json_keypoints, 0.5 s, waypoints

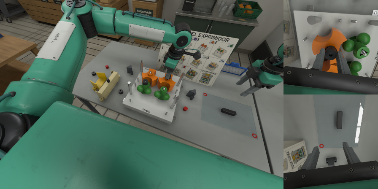R 541 -347 1000, -1 0 -100, -100 -9 1, 59. L 543 1 974, -2 -1 -100, -98 19 2, 29. Base. Camera 122 21 1381, 51 17 -84, 32 -95 0
{"right": {"points": [542.1, -347.3, 1119.5, 580.8, -343.8, 999.3, 502.0, -350.5, 999.8]}, "left": {"points": [545.1, 2.2, 1094.4, 518.8, 6.0, 974.9, 566.9, -3.1, 974.0]}, "base": [0.0, 0.0, 0.000]}

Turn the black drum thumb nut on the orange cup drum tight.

{"right": {"points": [541.9, -347.4, 1119.6, 580.6, -343.9, 999.3, 501.8, -350.8, 999.8]}, "left": {"points": [545.5, 2.3, 1095.2, 540.2, 11.6, 975.2, 546.4, -8.5, 975.2]}, "base": [-0.5, 0.1, 0.000]}
